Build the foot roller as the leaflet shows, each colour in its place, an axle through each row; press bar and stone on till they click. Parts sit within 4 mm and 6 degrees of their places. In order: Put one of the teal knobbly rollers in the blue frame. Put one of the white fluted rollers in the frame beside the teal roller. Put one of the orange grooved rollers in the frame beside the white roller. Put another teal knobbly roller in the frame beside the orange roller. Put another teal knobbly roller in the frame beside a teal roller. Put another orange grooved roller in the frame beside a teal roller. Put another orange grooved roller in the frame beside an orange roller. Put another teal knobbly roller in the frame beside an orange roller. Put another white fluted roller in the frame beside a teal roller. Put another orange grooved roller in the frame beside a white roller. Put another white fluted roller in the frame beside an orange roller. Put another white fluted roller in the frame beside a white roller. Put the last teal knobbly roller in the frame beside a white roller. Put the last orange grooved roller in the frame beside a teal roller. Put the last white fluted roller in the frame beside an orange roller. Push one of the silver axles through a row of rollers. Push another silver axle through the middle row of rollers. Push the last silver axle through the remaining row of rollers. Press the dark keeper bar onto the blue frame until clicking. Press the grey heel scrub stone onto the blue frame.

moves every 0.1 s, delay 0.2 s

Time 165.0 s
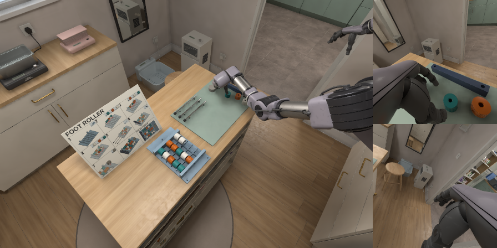C555 R706660492500600500463500593096t515488623i526605624m505606625r484606622l460602603e774573424 L560728481537593505527495404033t515487624i523421626m505457574r489460566l473462560e586663387

hold
L507506501
L514513503
L516519503
L511519502
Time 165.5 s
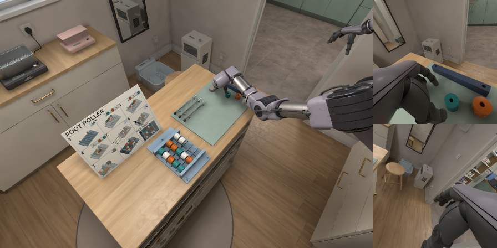C555 R706660492500600500463500593096t515488623i526605624m505606625r484606622l460602603e773573424 L562730481537593505527495404033t515487624i523421626m505457574r489460566l473462560e587663387

L506519501
L503516500
L500509500
hold
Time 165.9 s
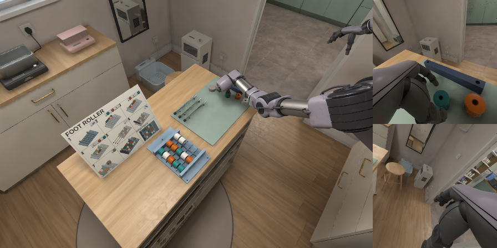C555 R706660492500600500463500593096t515488623i526605624m505606625r484606622l460602603e773573424 L567738482537593505526494404033t515487624i523421626m505457574r489460566l473462560e588659391

hold
hold
Lt500496500i499503500
Lt500493500i499507500
Lt500490500i499510500
